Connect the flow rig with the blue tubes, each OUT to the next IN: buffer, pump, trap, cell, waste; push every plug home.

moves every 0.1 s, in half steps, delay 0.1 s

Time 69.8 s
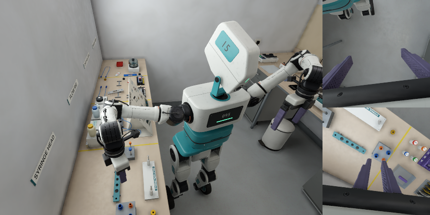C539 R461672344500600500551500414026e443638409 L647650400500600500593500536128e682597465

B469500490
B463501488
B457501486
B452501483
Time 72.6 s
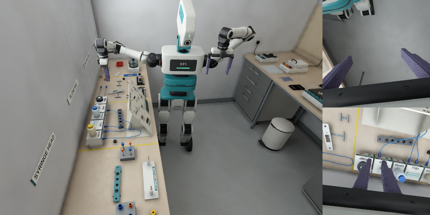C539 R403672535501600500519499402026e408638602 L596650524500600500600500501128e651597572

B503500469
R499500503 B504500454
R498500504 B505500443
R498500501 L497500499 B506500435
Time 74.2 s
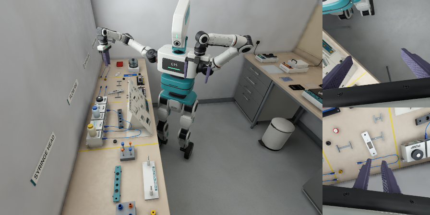C539 R387672597500600500474500404026e422638655 L556650501500600500590500457128e627597521

hold
hold
R488524514e519482516
R477546528500504500500e536466529
R476550533500518500500e536462525
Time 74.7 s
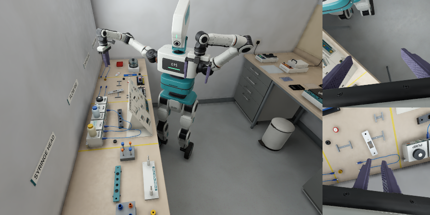C539 R386676599501600500473500404026e423637656 L556650501500600500590500457128e627597521

R478546530500530500500e526474517
R479542527500536500500e517490513
R479542527500538500500
R477542528499538503500
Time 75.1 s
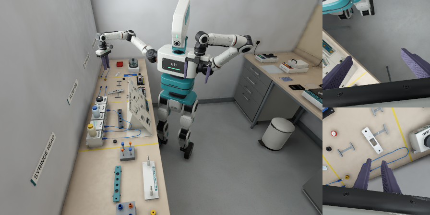C539 R381685604501600500455500410026e429631660 L556650501500600500590500457128e627597521

R477544528501538502500
R478542525500538500500
R478544525500538500500
R479544527501538502500
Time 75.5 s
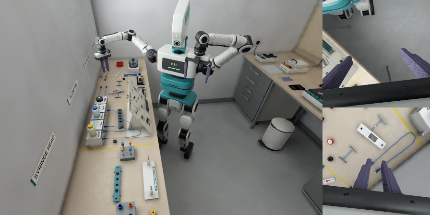C539 R376696611501600499429500430026e431631662 L556650501500600500590500457128e627597521

R479542527501538502500
R479542527500538500500
R479544527500538500500
R479544527501536502500
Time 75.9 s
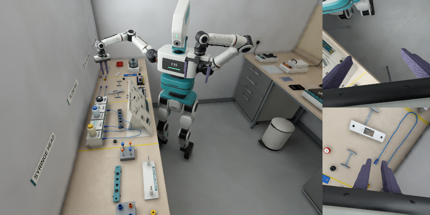C539 R372704616501600500413500451026e431631662 L556650501500600500590500457128e627597521

R479542527501536502500
R478542525500536500500
R478542525500534500500
R481540526501522502500
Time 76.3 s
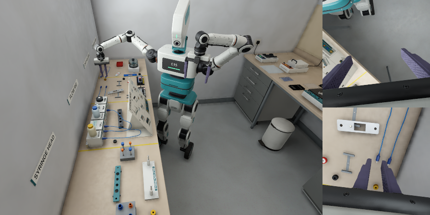C539 R366715623501600500402501480026e429632661 L556650501500600500590500457128e627597521

R483536522501510502500
R489520513
R496506505
hold
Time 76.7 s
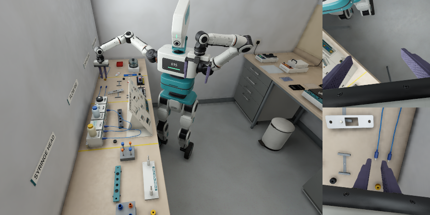C539 R363721627500600500401500488026e428634660 L556650501500600500590500457128e627597521

hold
R499524498
R499552498
R499572498
